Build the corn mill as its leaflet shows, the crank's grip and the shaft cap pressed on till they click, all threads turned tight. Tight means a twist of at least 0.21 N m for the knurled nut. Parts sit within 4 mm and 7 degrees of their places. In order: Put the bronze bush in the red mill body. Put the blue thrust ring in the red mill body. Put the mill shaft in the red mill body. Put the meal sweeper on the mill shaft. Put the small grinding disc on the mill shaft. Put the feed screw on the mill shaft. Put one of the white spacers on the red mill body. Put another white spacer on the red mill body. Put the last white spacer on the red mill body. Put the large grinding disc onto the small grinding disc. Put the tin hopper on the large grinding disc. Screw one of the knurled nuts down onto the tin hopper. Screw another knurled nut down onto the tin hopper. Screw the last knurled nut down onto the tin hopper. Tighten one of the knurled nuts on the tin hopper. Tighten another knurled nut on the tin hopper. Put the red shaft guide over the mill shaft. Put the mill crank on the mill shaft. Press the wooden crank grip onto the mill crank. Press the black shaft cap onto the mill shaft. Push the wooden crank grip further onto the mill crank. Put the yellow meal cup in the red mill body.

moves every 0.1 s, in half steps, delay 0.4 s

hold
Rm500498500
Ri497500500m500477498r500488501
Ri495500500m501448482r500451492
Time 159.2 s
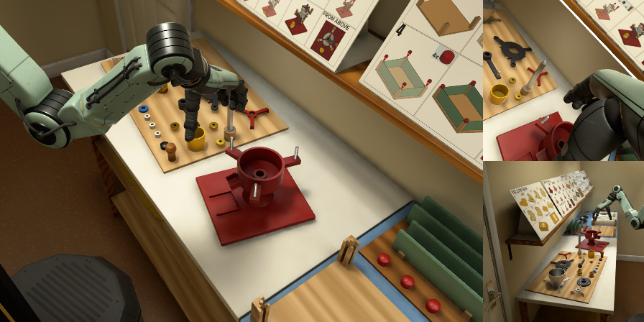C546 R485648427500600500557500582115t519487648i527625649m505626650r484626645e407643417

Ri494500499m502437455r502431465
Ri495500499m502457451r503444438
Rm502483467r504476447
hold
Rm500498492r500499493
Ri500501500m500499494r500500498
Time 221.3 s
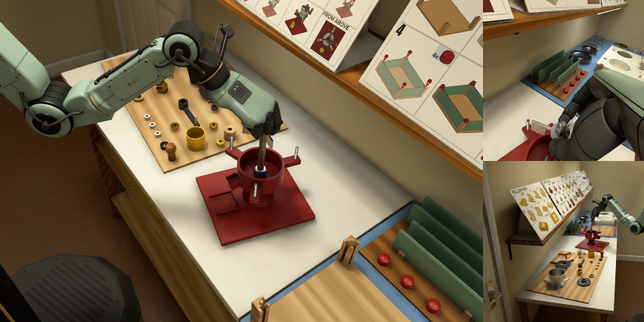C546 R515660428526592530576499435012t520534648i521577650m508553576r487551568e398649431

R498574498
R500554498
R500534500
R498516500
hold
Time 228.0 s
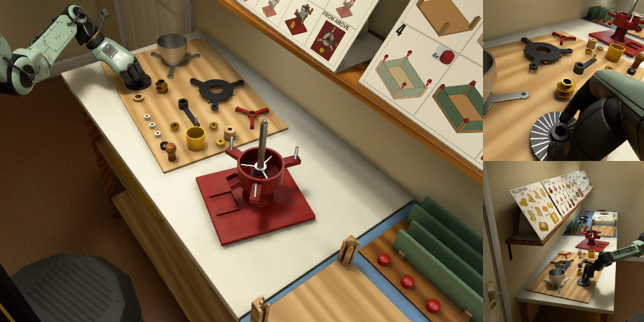C546 R416710554525592530576500435018t520530648i521581650m508552589r487548579e360652470

Rt500499500i500499500
Rt500504499i501492499m500500499
Rt501509498i502486497m500500496r500500497
Rt501512497i502486496r500500496
R502486498t500507498i501492498m500500496
R505462495t500505499i500494499m500500496r500500497
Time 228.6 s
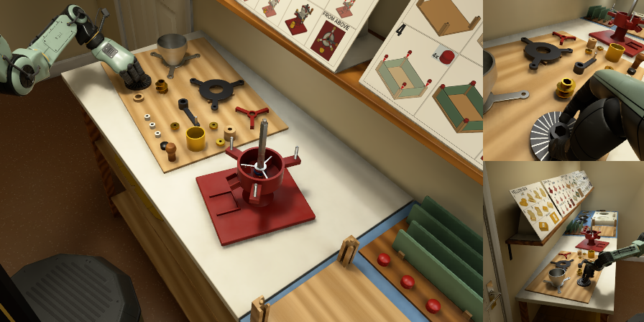C546 R416710554525592530576500435013t520534648i521579650m508552588r487548579e360652469

R518438478500502500500t501507498i501493498m500500496r500500497
R537434451t500504499i500496499m500500496r500500497
R552436436500502500500t500504499i500496499m500500496r500501497
R545452443t499496502i499504502m499500509r500500507
R523478473t499498502i499503502
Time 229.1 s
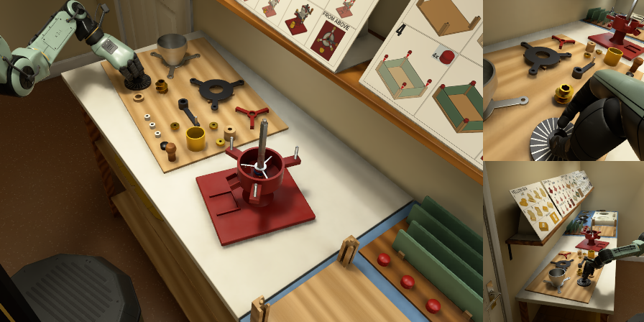C546 R418702552525592530576500435004t520539647i521571649m508553582r487548574e360653467

Rt500500502i500501502
Rt500504501i500497501
R500500500500500500500t500505500i500495500
Rt500506500i501494500
Rt500505500i501493500
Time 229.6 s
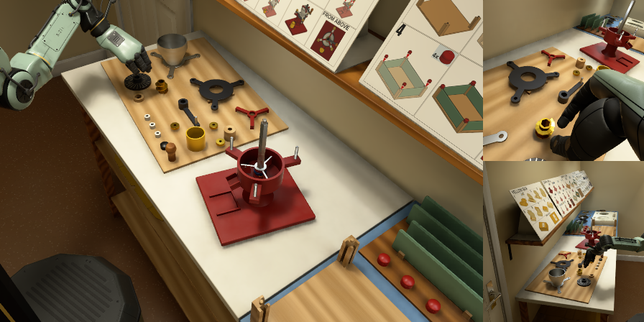C546 R426692541525592530575501434003t519540649i521572650m507553590r487548579e362655460

R495502505t500497500i500504500
R484506520t500492500i499509499
R472512533t500489500i498513499
R463524547t500489500i498512500
R459534550t500489500i498512500
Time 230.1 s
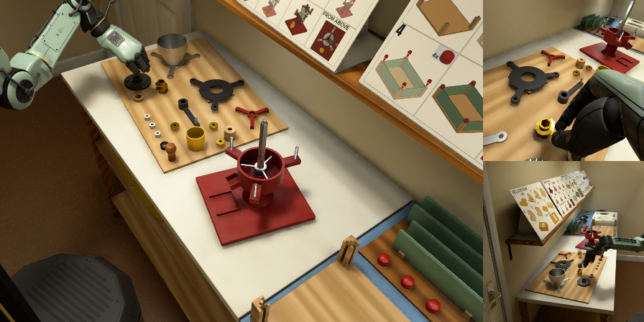C546 R426692541525592530575501434000t520545649i522565651m507553590r487548580e361655460

R467530538t500491500i499509500
R480520523500498500500
R492508510
R498502500
hold
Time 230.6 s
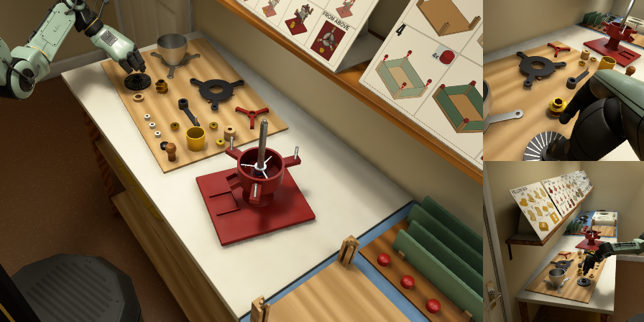C546 R416699553526592530575500434023t519527649i520585650m508553590r487548580e360653468

hold
R500522500
R500542500
R500544500
R500538500
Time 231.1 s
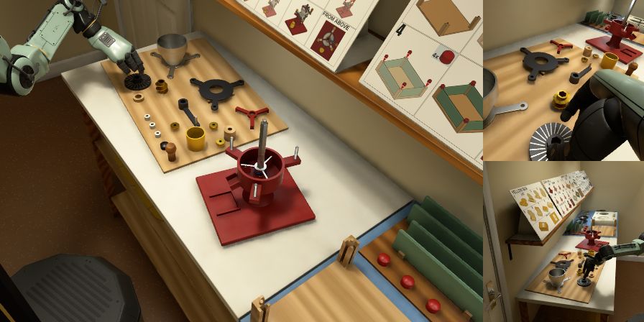C546 R416700554526592530576500435024t519526649i520586650m508553590r487548580e360652469

R500522500
R500506500
hold
hold
Rt500505500i500497500
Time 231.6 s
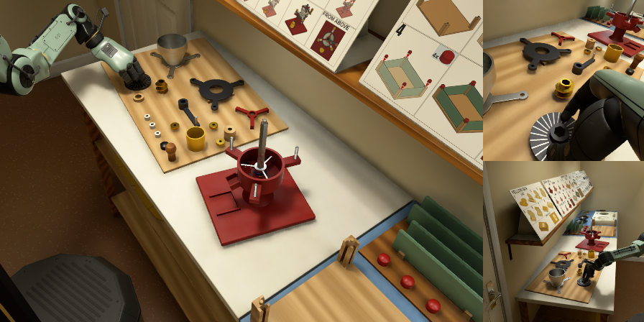C546 R416710554526592530576500435024t519526649i520586650m508553590r487548580e360652469

Rt500507500i500495500
Ri500495500
Rt499505500i500495500
Rt499505500i500495500
Rt499505500i500495500
Rt499502500i500499500
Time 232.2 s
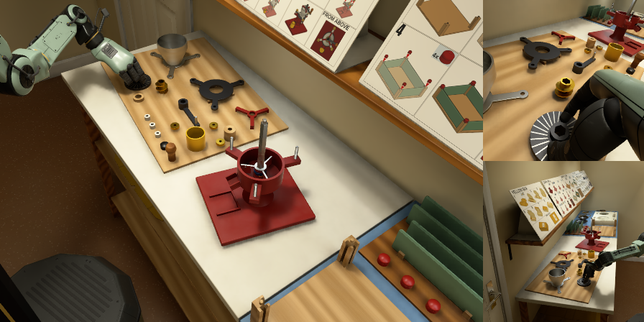C546 R416710554525592530576500435016t520532649i520582650m508553590r487548580e360652469

Rt500506498i501494498m500500499r500500499
Rt500511497i502488497m500500496r500500497
Rt501516495i503484495r500500496
R503486497t500513496i502487496m500500496r500500496
R507462492t501514496i502486496m500500496r500500497
R518438478500502500500t502515496i502485496r500500497
R535424454m500500496r500501497
